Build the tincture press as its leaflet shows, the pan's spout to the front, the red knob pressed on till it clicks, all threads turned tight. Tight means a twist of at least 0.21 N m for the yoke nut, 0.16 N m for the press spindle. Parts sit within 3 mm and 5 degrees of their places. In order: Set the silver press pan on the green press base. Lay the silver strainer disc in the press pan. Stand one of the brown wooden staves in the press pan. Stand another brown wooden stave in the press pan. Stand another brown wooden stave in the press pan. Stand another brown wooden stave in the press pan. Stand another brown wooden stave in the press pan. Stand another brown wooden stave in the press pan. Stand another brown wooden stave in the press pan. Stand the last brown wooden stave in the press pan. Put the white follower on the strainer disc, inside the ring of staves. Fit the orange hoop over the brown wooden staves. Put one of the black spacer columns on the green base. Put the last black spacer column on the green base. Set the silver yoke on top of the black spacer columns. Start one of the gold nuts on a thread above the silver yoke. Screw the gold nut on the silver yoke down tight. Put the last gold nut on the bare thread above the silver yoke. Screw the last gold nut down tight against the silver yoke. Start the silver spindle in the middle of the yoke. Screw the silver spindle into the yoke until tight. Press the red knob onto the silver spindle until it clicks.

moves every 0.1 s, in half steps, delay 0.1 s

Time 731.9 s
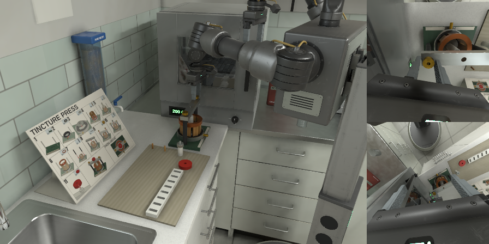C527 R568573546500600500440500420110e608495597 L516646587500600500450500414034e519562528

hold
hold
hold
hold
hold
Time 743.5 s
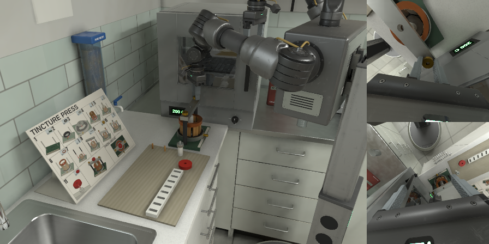C527 R568573545500600500440500420110e608495597 L515646587500600500469500595026e521553529

L503500501500620500500
L503500501500618500500e503500503
L503500501500618500500e501504502
L503500501499612498500e498508501
L503500501499574498500
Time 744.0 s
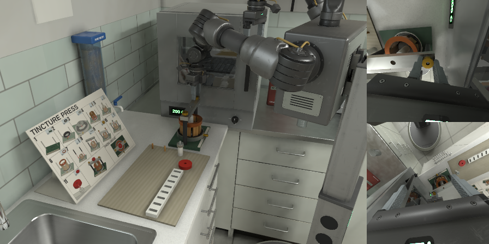C527 R568573546500600500440500420110e608495597 L515646587500600500564500577026e521553528

L503500501500526500510
L503500501500462500508
L503500501500414500500
L498500501500386500500
L497500499500380500500
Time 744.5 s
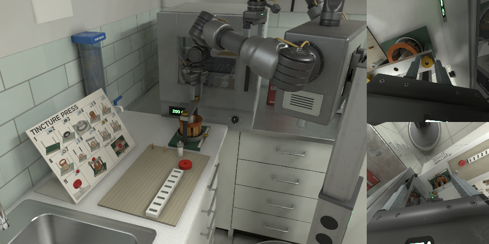C527 R568573546500600500440500420110e608495597 L516646587500600500569500573034e521555529

L497500499500380500500e496524499
L499500498500382500500e497510499
L502500499500384500500e500504500
L502500499500382500500e503500501
L502500499500382500500e500498500
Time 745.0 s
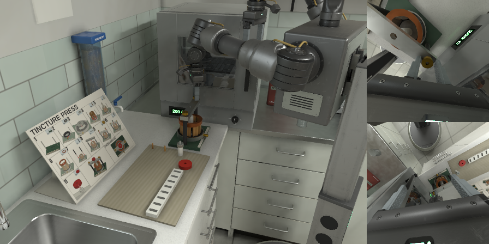C527 R568573546500600500440500420110e608495597 L515646587500600500474500597034e519559528

L500500500500382500500e500500500
L500500500500382500500e497502499
L500500500500380500500e500498500
L499500498500380500500e503498501
L500498500500382500500e500498500
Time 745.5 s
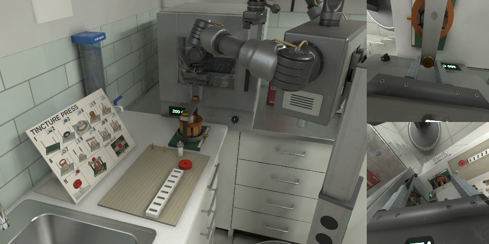C527 R568573546500600500440500420110e607495597 L516647587500600500404500529034e519559528

L502500499499382498500e497504499
L502500499500382500500e497502499
L500500500500382500500
L500500500500388500500e496512499
L500500500500426500500
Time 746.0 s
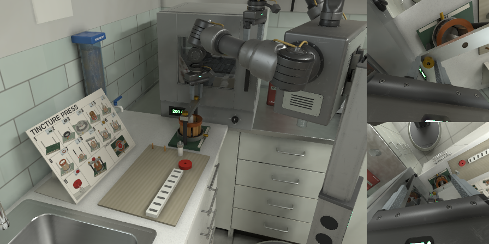C527 R568573546500600500440500420110e608495597 L516646587500600500424500435034e519560528

L500500500500468500500
hold
L500500500500500500483
hold
hold
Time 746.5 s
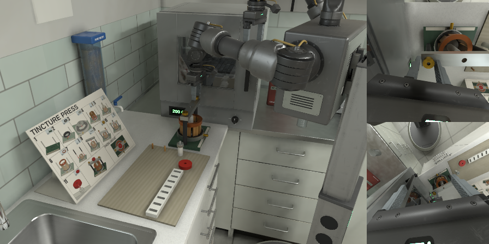C527 R568573546500600500440500420110e607495597 L516647587500600500450500414033e519562528

hold
hold
L503500501500500500492
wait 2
L503500501500546500500
L503500501500590500500
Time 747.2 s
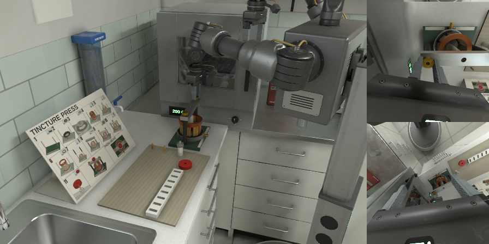C527 R568573546500600500440500420110e607494597 L515647587500600500443500418025e519561528

L503500501500618500500
L503500501500620500500
L503500501500618500500e506468500
L503500501500620500500
L503500501500620500500
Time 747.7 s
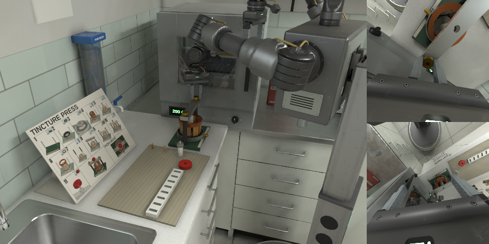C527 R568573545500600500440500420110e607495597 L515647587500600500400500494025e520556528

L501500502500618500500e502490499
L501500502500620500500e503496501
L501500502500620500500e503502503
L501500502500620500500e503502503
L501500502500618500500e501506502
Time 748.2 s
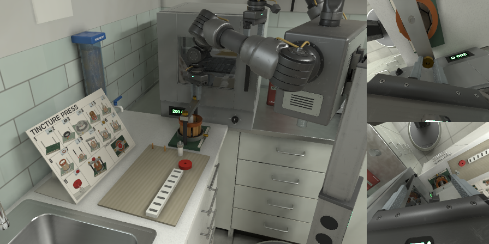C527 R568573545500600500440500420110e607495597 L516647587500600500443500582025e521553528

L501500502500618500500e501504502
L501500502500618500500e503502503
L501500502500618500500e506498504
L501500502500620500500e503498501
L501500502500618500500e500500500
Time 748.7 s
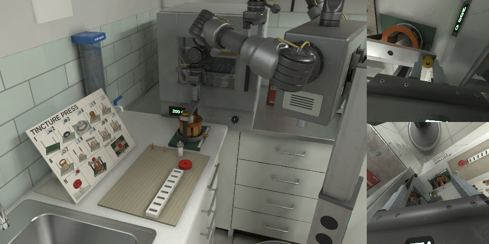C527 R568573545500600500440500420110e608495597 L516647587500600500539500592025e521553528

L501500502500612500500e501504502
L501500502500574500500
L501500502500524500510
L501500504500460500509
L501500504500412500500
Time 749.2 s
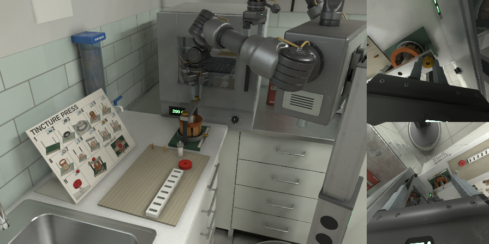C527 R568573545500600500440500420110e607495597 L516647587500600500581500559026e521554528

L501500502500386500500
L499500498500380500500
L499498498500380500500
L499500498498382501500e501512502
L499500498498380501500e506502504
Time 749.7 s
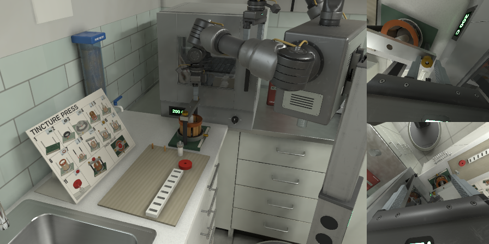C527 R568573546500600500440500420110e607495597 L516647587500600500504500600034e519559528

L500498500500382500500e503496501
L501498502500380500500e500498500
L500502500500382500500e500504500
L500502500500382500500e503502501
L500498500500380500500e500498500
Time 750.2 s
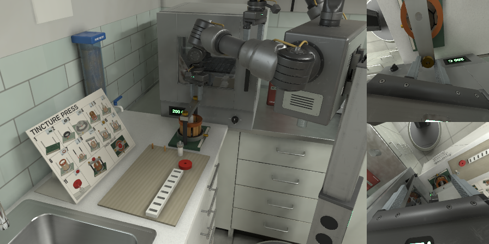C527 R568573546500600500440500420110e607495597 L516647587500600500418500557034e519560528

L499498498500382500500e503498501
L502500499500382500500e497502499
L500500500500382500500e497502499
L500500500500382500500e500502500
L500498500500380500500
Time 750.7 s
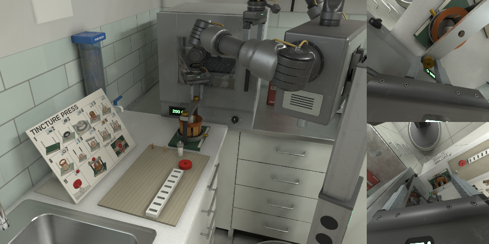C527 R568573546500600500440500420110e607495597 L516647587500600500408500460034e519560528

L500500500500388500500e496514499
L500500500500426500500
L500500500500470500500
L502500499500494500500
L499500498500500500483
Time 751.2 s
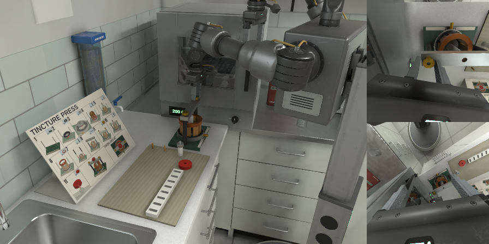C527 R568573546500600500440500420110e607495597 L516647587500600500450500414034e519562528

hold
L500500500
hold
hold
hold
L503500501502542499500
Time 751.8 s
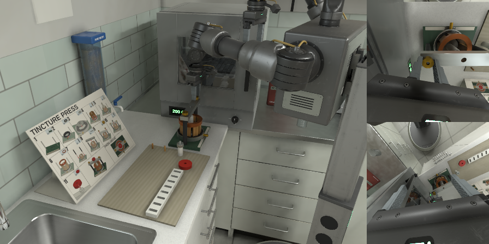C527 R568573545500600500440500420110e607495597 L515647587500600500450499414027e519562528

L503500501502582499500
L503500501500608500500
L503500501500610500500e507472502
L503500501500610500500
L503500501500610500500
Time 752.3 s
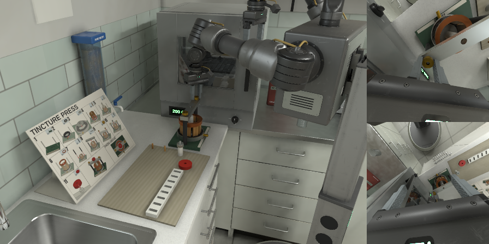C527 R568573545500600500440500420110e607495597 L515647587500600500409500459027e519558528

L501500502500608500500
L501500502500608500500
L501500502500608500500e502490499
L501500502500600500500e500498500
L501500502500568500500
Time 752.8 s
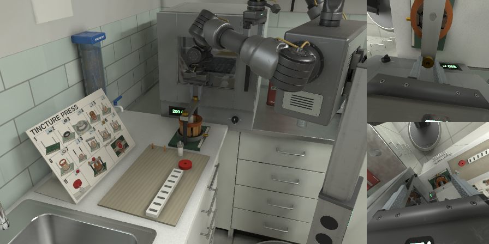C527 R568573545500600500440500420110e608495597 L515647587500600500413500549027e521553528

L501500502500522500510
L500500500500462500507
L500500500500418500500
L497500499500428500500
hold
